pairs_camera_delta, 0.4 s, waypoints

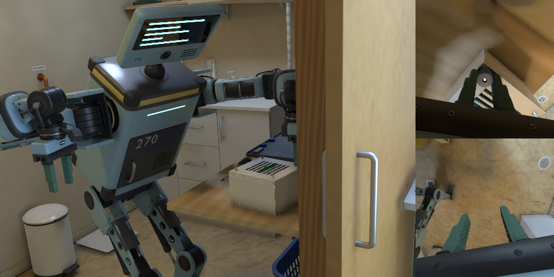R -370 113 1120, 7 96 26, -34 27 -90, 50. L 270 65 1319, 8 96 26, -27 27 -93, 24. Base. Camera 542, -7 -96 -26

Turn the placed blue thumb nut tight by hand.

R: position x=+0 y=+1 z=+0 rotation rx=+0.0 ry=+0.0 rz=+0.0 | L: position x=+0 y=+1 z=+0 rotation rx=+4.1 ry=+50.6 rz=+13.9 grip=-24 | base forward=+0 left=+0 turn_left=+0.0
